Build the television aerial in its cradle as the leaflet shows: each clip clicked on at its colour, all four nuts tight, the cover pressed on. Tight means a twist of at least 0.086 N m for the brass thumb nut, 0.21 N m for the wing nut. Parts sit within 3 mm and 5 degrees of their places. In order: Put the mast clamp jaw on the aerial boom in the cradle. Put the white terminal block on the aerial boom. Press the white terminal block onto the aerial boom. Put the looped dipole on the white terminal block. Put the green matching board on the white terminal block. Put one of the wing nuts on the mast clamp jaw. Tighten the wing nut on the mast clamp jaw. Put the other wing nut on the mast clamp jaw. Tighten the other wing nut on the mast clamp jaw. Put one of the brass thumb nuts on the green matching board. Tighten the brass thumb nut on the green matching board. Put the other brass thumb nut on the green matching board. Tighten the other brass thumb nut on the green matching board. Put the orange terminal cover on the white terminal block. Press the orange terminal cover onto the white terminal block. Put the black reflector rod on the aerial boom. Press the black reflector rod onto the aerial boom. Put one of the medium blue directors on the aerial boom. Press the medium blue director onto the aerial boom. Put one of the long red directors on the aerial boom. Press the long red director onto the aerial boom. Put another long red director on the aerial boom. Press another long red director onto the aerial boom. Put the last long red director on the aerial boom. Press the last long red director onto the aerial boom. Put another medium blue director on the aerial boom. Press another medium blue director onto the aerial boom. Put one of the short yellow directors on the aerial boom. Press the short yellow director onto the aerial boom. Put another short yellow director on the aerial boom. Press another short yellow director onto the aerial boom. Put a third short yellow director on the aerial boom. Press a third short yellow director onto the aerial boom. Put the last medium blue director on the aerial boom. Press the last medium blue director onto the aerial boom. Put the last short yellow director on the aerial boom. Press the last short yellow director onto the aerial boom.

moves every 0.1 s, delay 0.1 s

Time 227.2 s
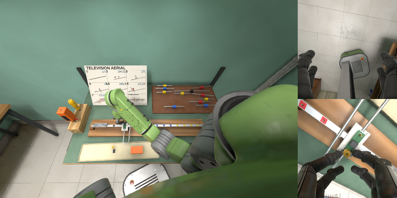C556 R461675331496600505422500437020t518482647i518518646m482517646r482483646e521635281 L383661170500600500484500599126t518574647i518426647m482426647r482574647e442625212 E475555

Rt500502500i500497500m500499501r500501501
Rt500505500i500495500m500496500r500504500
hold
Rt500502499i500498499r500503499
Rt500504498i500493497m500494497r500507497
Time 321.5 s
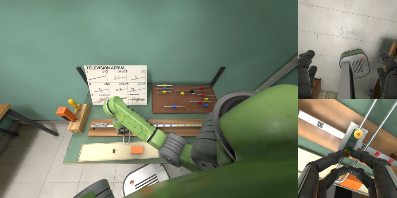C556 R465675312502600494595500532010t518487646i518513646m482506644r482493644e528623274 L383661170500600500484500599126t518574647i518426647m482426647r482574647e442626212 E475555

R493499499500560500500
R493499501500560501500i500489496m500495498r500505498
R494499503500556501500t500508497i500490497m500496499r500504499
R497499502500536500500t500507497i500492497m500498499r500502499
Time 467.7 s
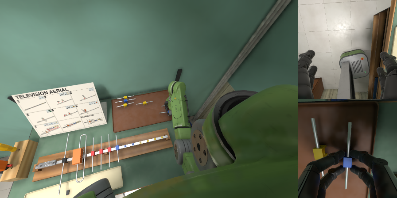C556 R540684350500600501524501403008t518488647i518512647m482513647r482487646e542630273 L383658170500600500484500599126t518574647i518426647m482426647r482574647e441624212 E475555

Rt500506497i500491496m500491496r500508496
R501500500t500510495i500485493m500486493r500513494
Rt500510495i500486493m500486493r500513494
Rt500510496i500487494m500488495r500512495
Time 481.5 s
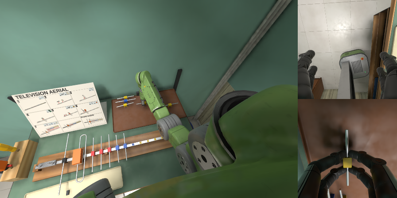C556 R494683367500600499521499402001t519492645i518509645m482508645r482491645e527628298 L383658170500600500484500599126t518574647i518426647m482426647r482574647e441624211 E475555

R499484470501517500500
R498486456500525500500
R498487447499531500500t499509497m500487494r500514494
R498489444499533500500
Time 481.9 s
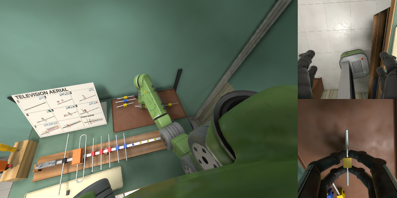C556 R493678354500600501494501400001t519492645i518509645m482508645r482491645e529630289 L383658170500600500484500599126t518574647i518426647m482426647r482574647e441624211 E475555

R497490443499534500500
R497491443499535500500t500508496i500488495m500488495r500512495
R497491443499535500500t500506497i500490496m500490496r500510496e519500465
R498491442498535500500i500492497m500492497r500509497
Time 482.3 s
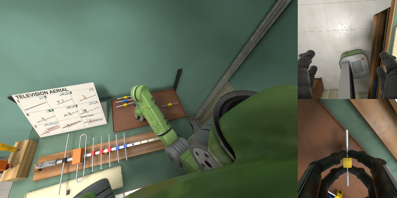C556 R492673330500600502447501415001t519492646i518509646m482509645r482491646e536634273 L383658170500600500484500599126t518574647i518426647m482426647r482574647e441624212 E475555

R497490442498534501500t500504498i500493497m500493497r500508497
R497491442498534501500
R498494445498533500500m500494497r500507497
R498498451498530500500i500494497
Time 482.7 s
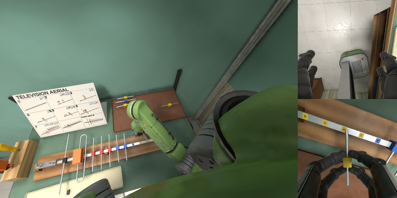C555 R491669304500600501410500456002t519491646i518509646m482509646r482491646e548635260 L383659170500600500484500599126t518574647i518426647m482426647r482574647e441624212 E475555

R499506466499521500500
R500512481499511500500i500493497m500493497
R500509493498505500500t499505498i500492497m500492497r500508496
Ri500491497m500491497r500509496
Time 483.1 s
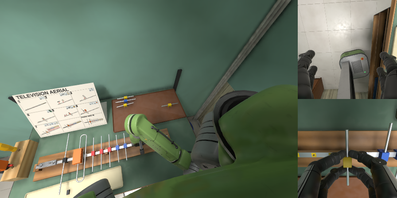C555 R491672294500600501403500475002t519491646i518509645m482509645r482491646e553638258 L383659170500600500484500599126t518574647i518426647m482426647r482574647e441624212 E475555

R500501500t499506498
Rm500491496e507482496
Re507482496
Rt500505498i500493497m500493497r500507497
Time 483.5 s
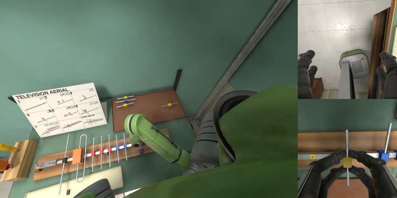C555 R490672294500600500403500476002t518491646i518509646m482509646r482491646e552638258 L383659170500600500484500599126t518574647i518426647m482426647r482574647e441624212 E475555

hold
Rt500504498
R501502501t500503498i500494498m500495498r500506498
R502504502i500495498r500505498
R502504502m500496498
R501504501t500504498i500494497m500494498r500507497e502500499
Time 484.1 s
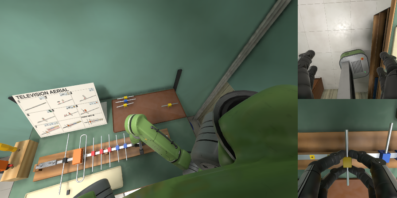C555 R491674294500600500403500476002t519491646i518509646m482509646r482491646e553639258 L383659170500600500484500599126t518574647i518426647m482426647r482574647e441624212 E475555

R500504500t500506498i500492496m500492497r500509496e502499499
R500503500i500491496m500491496r500510496e502499499
R501503500t499507497i500490496m500490496r500510495e502499499
R501503500i500491496e502499499
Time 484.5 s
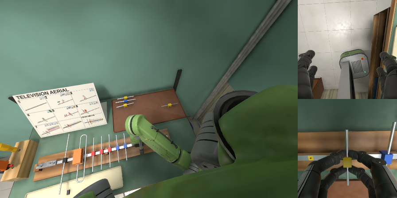C555 R491675294500600500403500476002t519491646i518509646m482509646r482491646e553639258 L383659170500600500484500599126t518574647i518426647m482426647r482574647e441625212 E475555

R501503500t500506498m500492497r500509496e502500499
R501504500e502500499
R501505500e502500499
R501504500t500505498i500492497r500508497e502500499
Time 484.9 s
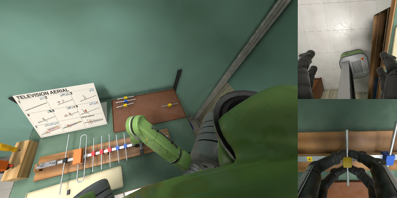C556 R491677294500600500403500476002t519491646i518509646m482509646r482491646e554639257 L383659170500600500484500599126t518574647i518426647m482426647r482574647e441625212 E475555

R501503500t499504498i500493497m500493497r500507497e502500499
R501501500t499503498i500494498m500494498r500506498e501500499
Ri500495498m500495498r500505498e501500500
hold
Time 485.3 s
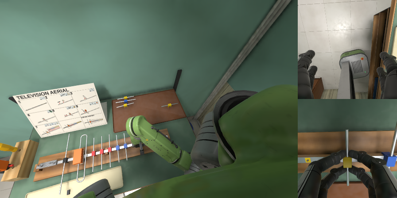C555 R491678294500600500403500476002t519491646i518509646m482509646r482491646e554638257 L383660170500600500484500599126t518574647i518426647m482426647r482574647e441625212 E475555

Rt500503499
Rt500501500i500498500m500498500r500502500
Rt500499500i500501500m500501500r500499500
Rt500499500
Rt500498500i500502500m500502500r500498500
Rt500497500i500503500m500503500r500497500
Rt500493500i500507500m500507500r500493500
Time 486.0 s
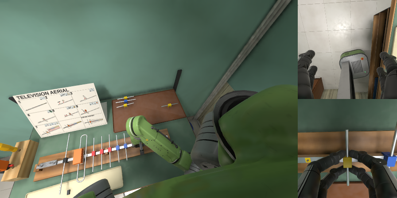C555 R491678294500600500403500476005t519490646i518510646m482510646r482490646e554638257 L383660170500600500484500599126t518574647i518426647m482426647r482574647e441625212 E475555

Rt500490500i500511500m500511500r500490500
Ri500511501m500511501r500491501
Rt500497501i500506501m500507501r500495501
R500499500i500501501m500501501r500499501
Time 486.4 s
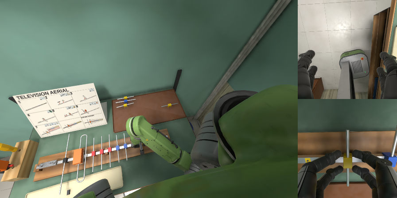C555 R491679294500600500403500476025t519480646i518521646m482520646r482481646e554639257 L383660170500600500484500599126t518574647i518426647m482426647r482574647e441625212 E475555

R500496500i500498500
R501493500i500498500m500498500r500501500
R501492500
R501492500
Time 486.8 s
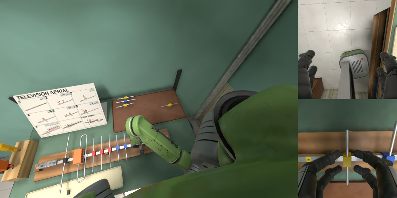C555 R491677294500600500403500476024t519480647i518520646m482520647r482480647e554637257 L383660170500600500484500599126t518574647i518426647m482426647r482574647e441625212 E475555

R501495500
hold
hold
R500499501501500500500t500504500i500498500m500497500r500503500
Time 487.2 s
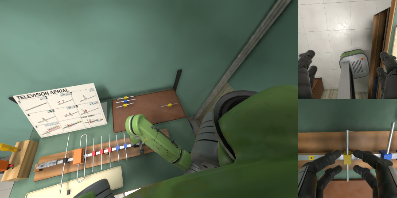C555 R491675294500600500403500476023t519480647i518520646m482520647r482480647e554637257 L383660170500600500484500599126t518574647i518426647m482426647r482574647e441625212 E475555

R500499502503500501500t500506500i500495500m500495500r500506500
R500498502504500501500t500506500m500495500
R500498502505500501500t500506500i500495500m500495500r500506500
R500498503506500502500t500506500i500495500m500495500r500506500
